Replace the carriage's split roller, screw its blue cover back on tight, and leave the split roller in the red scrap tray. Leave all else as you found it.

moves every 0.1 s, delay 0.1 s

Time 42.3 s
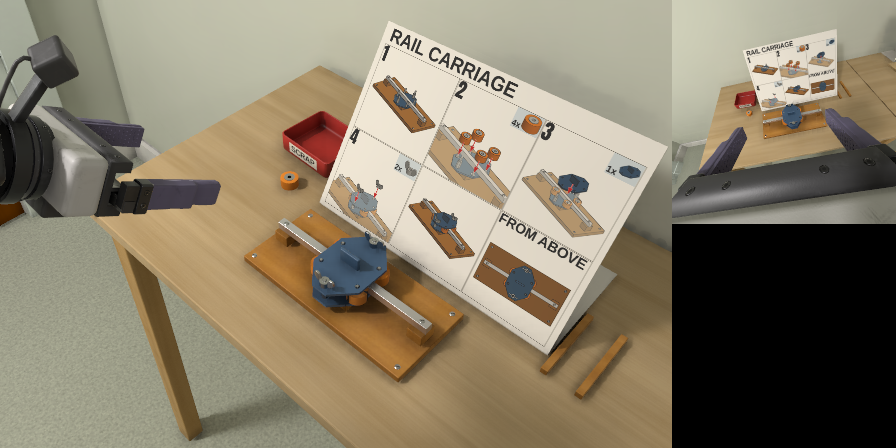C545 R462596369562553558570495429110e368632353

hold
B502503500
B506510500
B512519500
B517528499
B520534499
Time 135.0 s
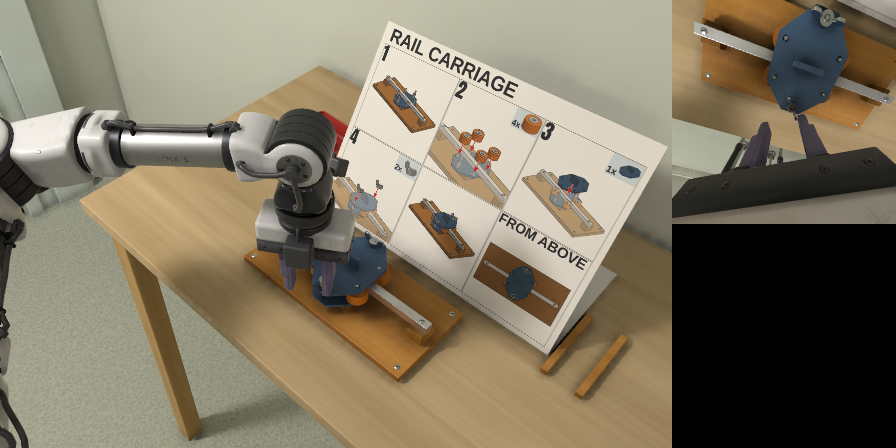C545 R488667390501600501599499486038e397621395

R491500523499483501500e490497497
R502500526500483500500
R513501520500483500500
R520501508500483500500
R523500492500483500500
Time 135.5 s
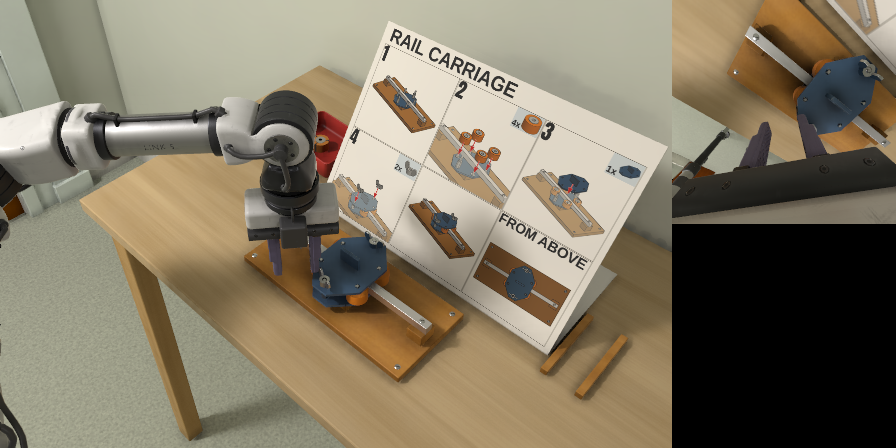C545 R487668399500600499599500517037e399620396

R521500480500483500500e520492502
R513500471500483500500e512490500
R503500469500483500500e504490498
R492500475500483499500
R483500485500483499500
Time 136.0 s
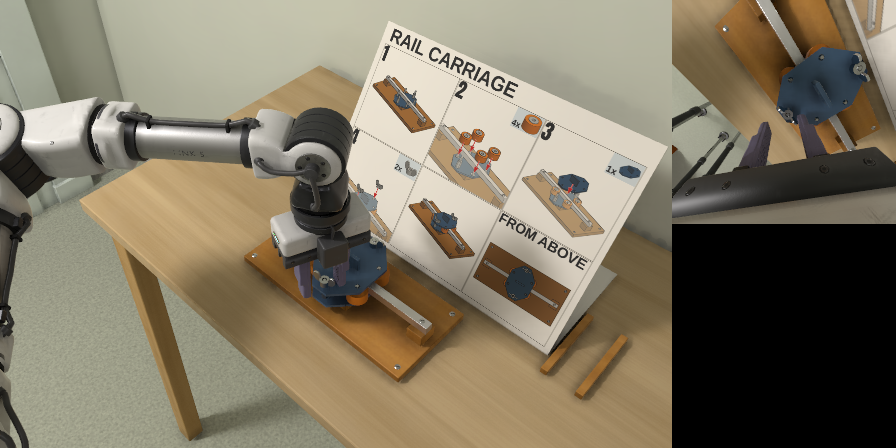C545 R494668388500600500588500547038e403616395

R478500500500483500500
R478500512499483501500
R486500521499483501500e485497496
R497501524500483500500e496495498
R511500518500483500500
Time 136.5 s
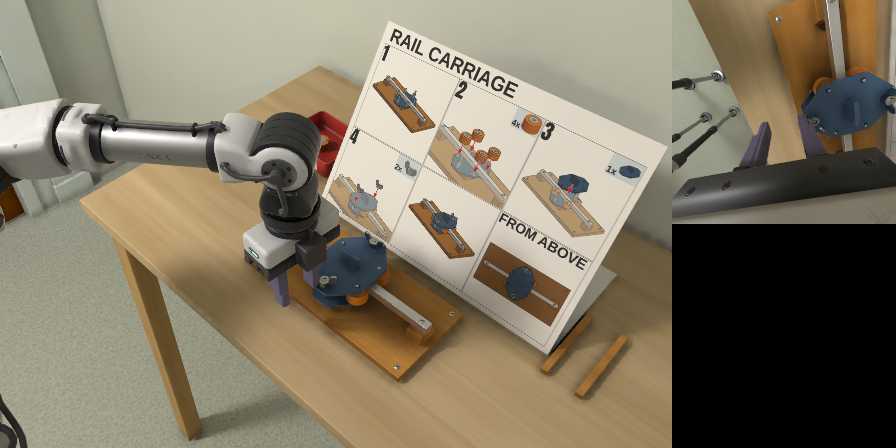C545 R485668391500600500570500572037e396614393

R522500510500483500500
R529501498501483500500
R529501486501483500500e529491502
R521500478500483500500e521491500
R509500475500483499500e509491498
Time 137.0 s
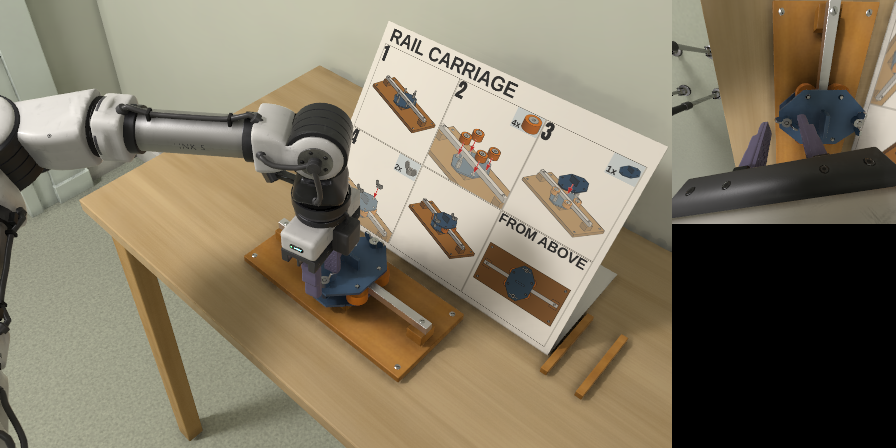C545 R497668391500600500544500590038e408611395

R494500478500483499500e495493497
R483500485500483500500e483493496
R477500497499483500500e476495495
R476500509499483500500e475495494
R484500517500483500500e483498496
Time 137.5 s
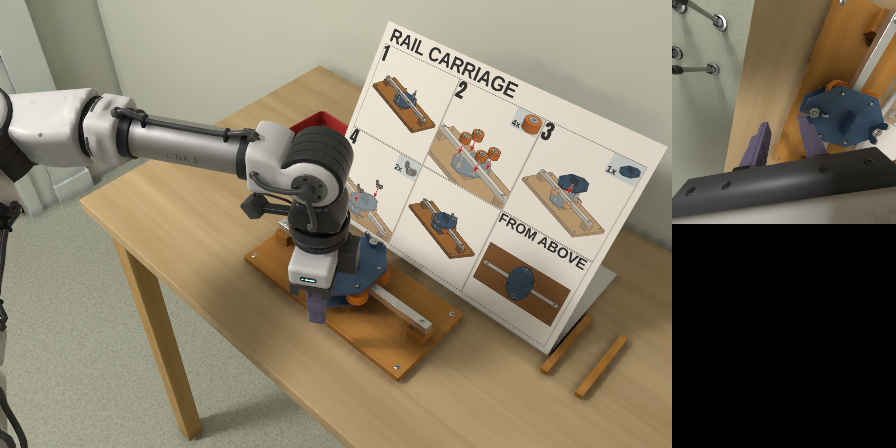C545 R492668384500600500514500599038e400608392

R497500522500483500500e496508502
R513500521500483500500e512514507
R524500517500483500500e525509507
R531501506500483500500
R529501499501484500500
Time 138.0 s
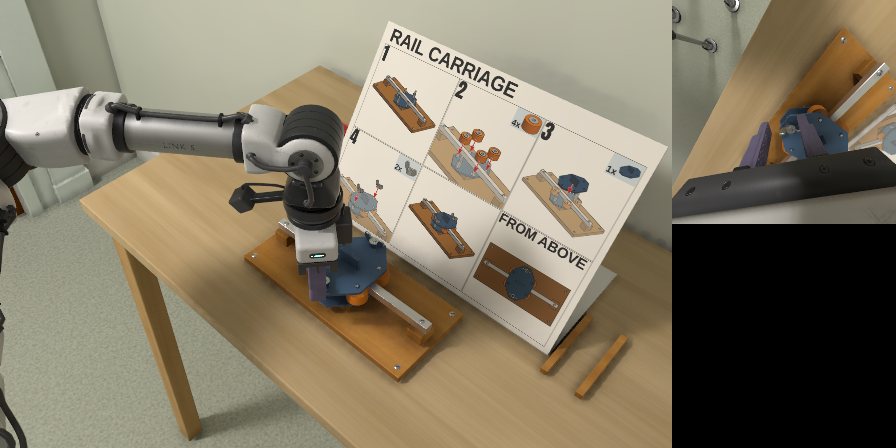C545 R495668394500600499483501599038e407611395

R509501499501490500500
R489502504
R483505505
R488507504
R494505502
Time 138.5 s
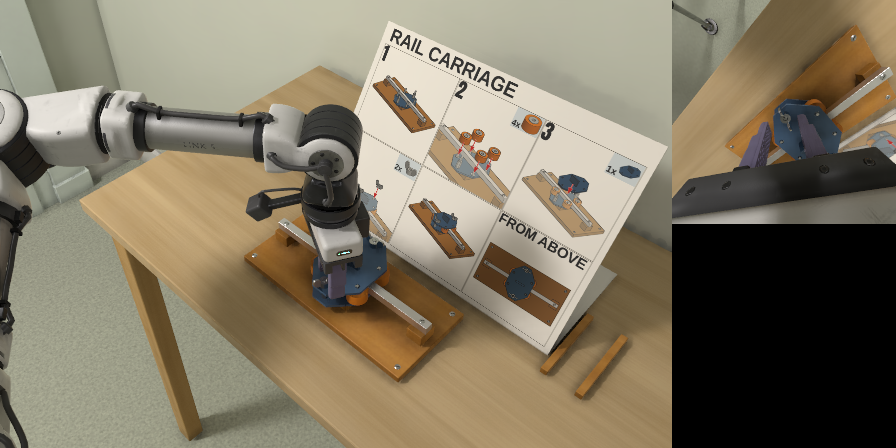C545 R496670394500600500471500596038e405612395

R498502501
hold
hold
R500500500500500500462
hold
hold
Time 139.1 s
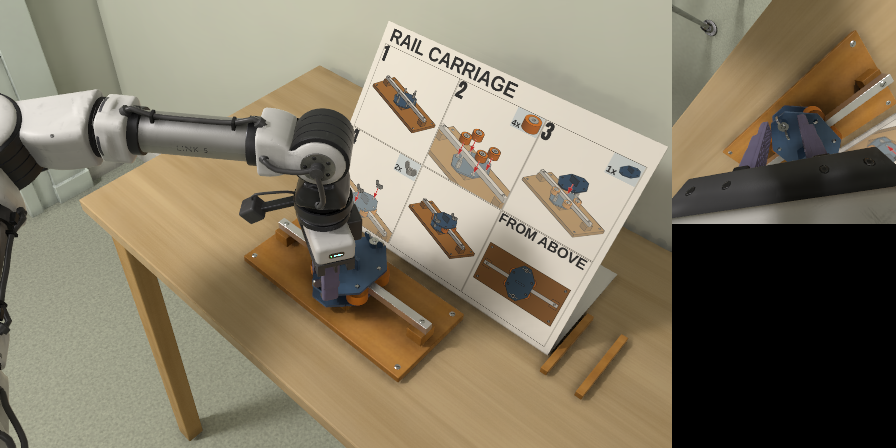C545 R495671395500600500471500596038e405612395

hold
hold
hold
R500500501500511500500e500500500
R500500501500532500500
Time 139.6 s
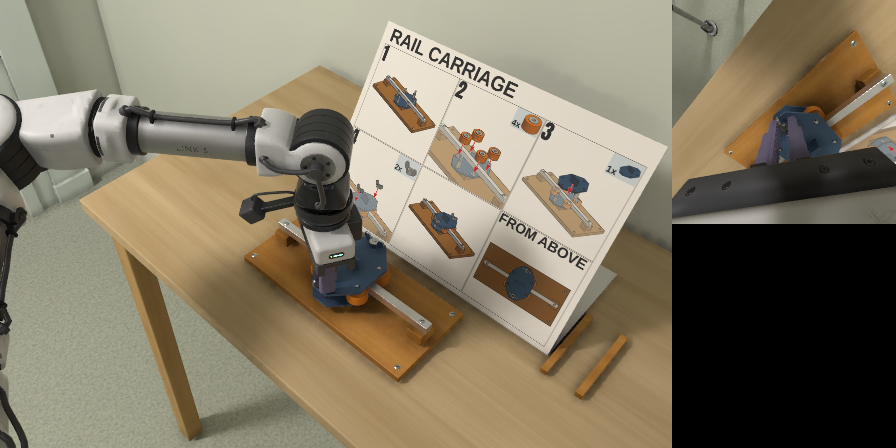C545 R495671395500600500473500596012e405612395

R500500501500548500500e500511503
R500500501501553500500
R500500501501554500500e500512503
R500500501501554500500
R500500502501555500500e501512503
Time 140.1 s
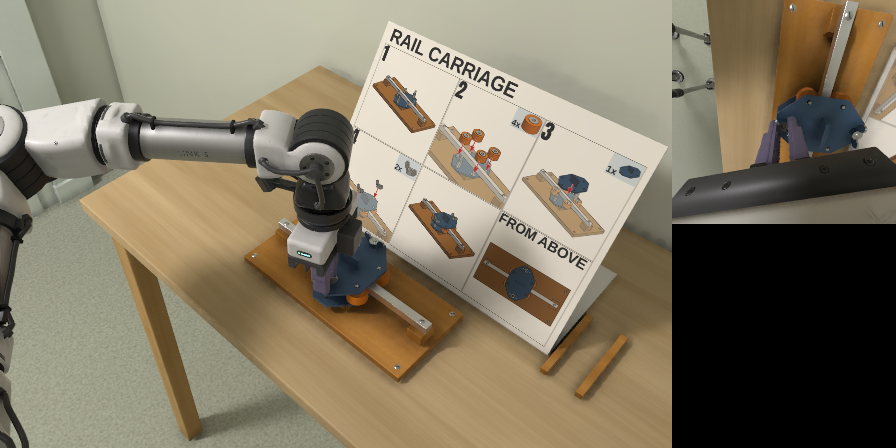C545 R495671394500600499555500583012e405619396

R500499502501555500500
R500499502501555500500e501509502
R500499502501556500500
R500499502501545500500
R501499502501524500500e500501500
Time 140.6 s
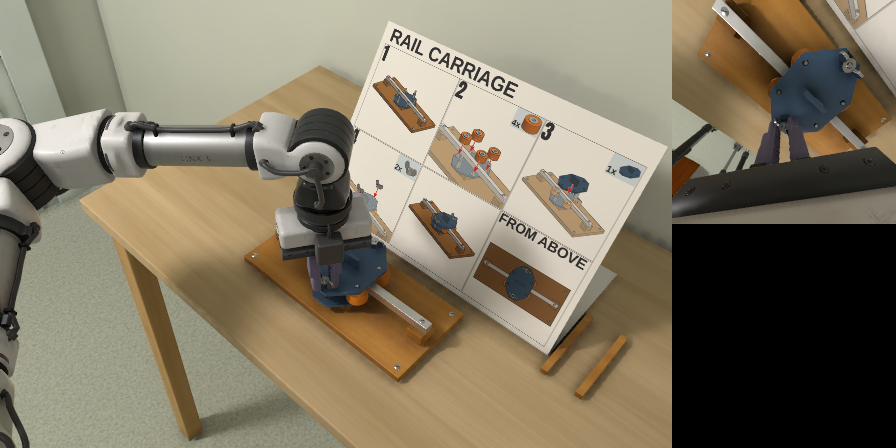C545 R495671394500600499600500504013e406625398

hold
R501499502501504499500
hold
hold
R500499502501503500537
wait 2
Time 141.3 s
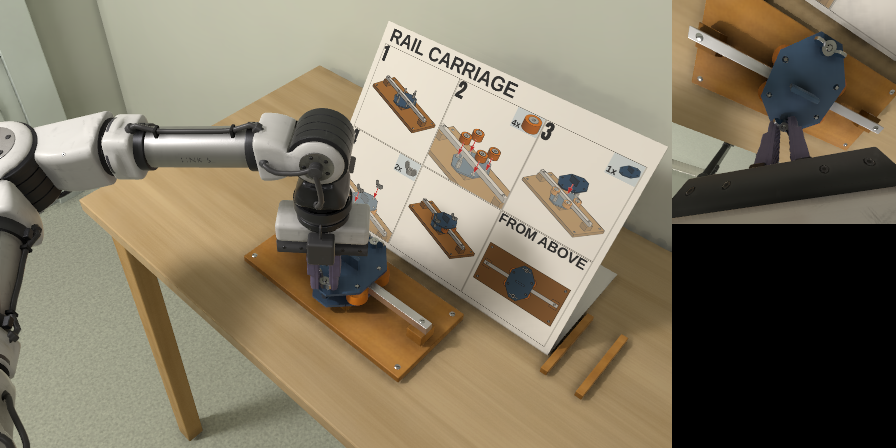C545 R495671394500600499600500494013e406624397

hold
hold
R500500500
hold
hold
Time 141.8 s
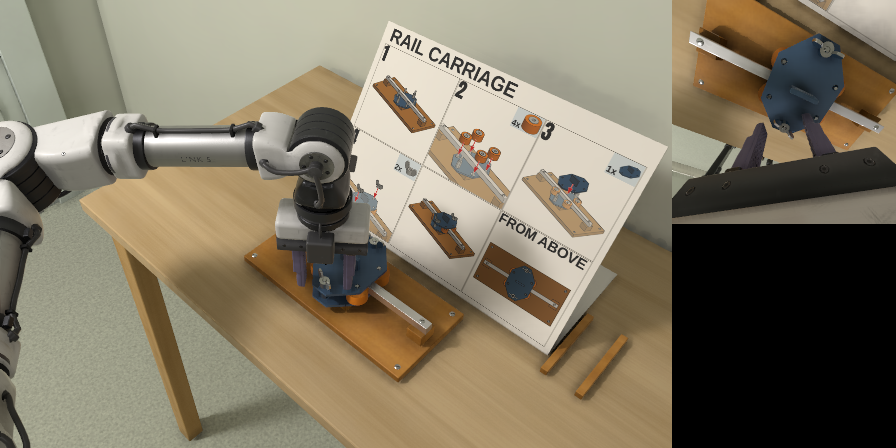C545 R495670395500600500600500491050e406624397

R500496500
R500488500
R500477499501502499500
R499467498503506497500
R497465497507512494500e489484495
R496470496513519491500
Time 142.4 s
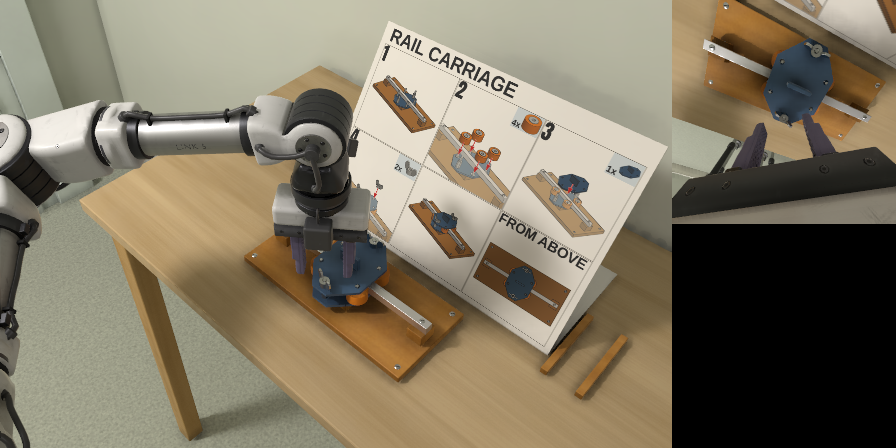C545 R494660394503600503599498485050e404619396

R495476495516523490500
R494479494518524491500
R494481494519523492500e475498493
R495482494519522494500e477497493
R496485495516518496500
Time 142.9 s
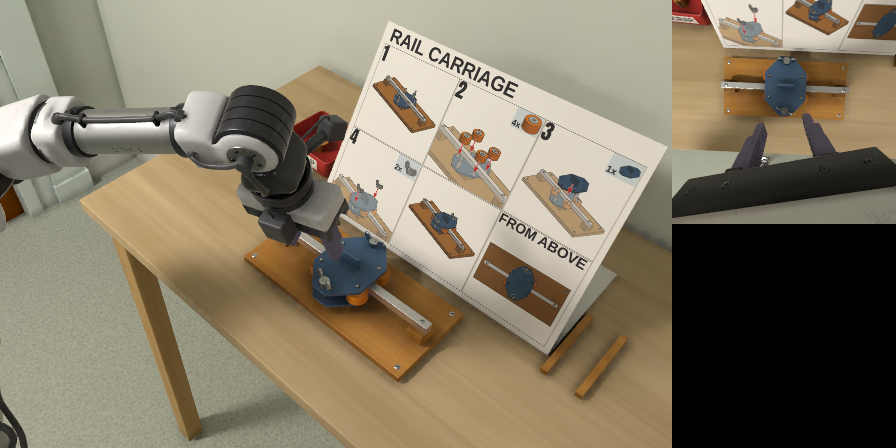C545 R492647391525593528584494445050e391617393

R497489496512513497500
R498494498507507498500
hold
hold
R500500500500500500500
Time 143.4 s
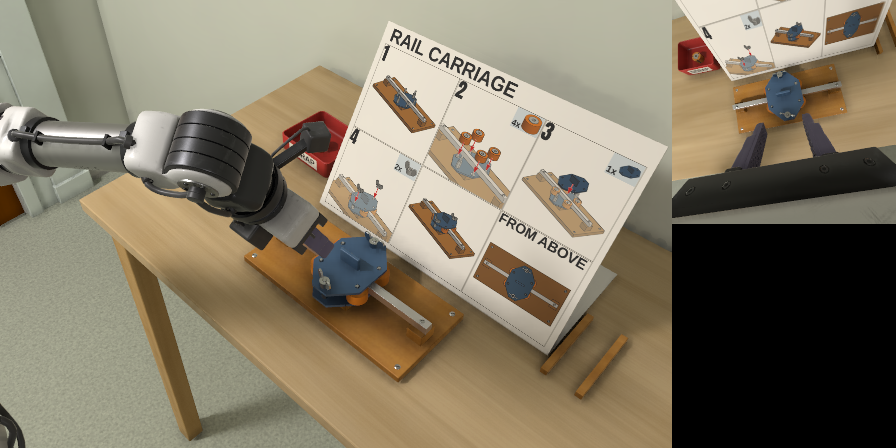C545 R490643390534587537573500432050e387617392

hold
hold
hold
hold
hold
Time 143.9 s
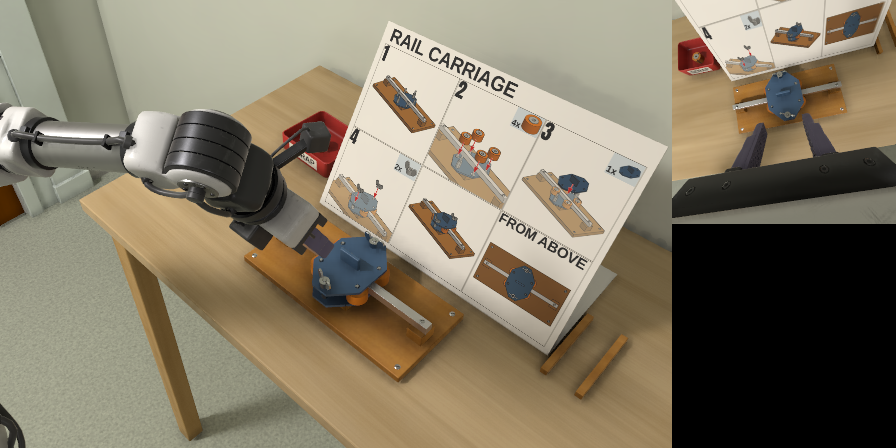C545 R490643390534586537573501432050e387617392

hold
hold
hold
hold
